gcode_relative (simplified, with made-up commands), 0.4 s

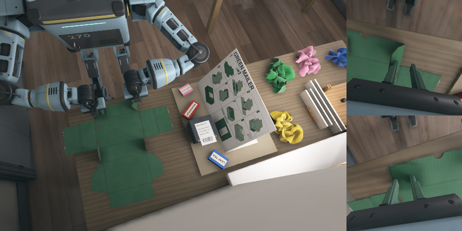R 387 -54 21, 0 0 -100, -6 100 0, 30. L 373 155 65, 0 0 -100, -7 100 0, 30. Base. Camera 862 177 1095, -34 13 -93, 20 98 7

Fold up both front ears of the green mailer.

T1 G91 G1 X0.0 Y0.0 Z0.0 A0.0 B0.0 C0.0 S30.3
T2 G91 G1 X2.3 Y-34.1 Z-45.7 A0.0 B0.0 C0.0 S30.3
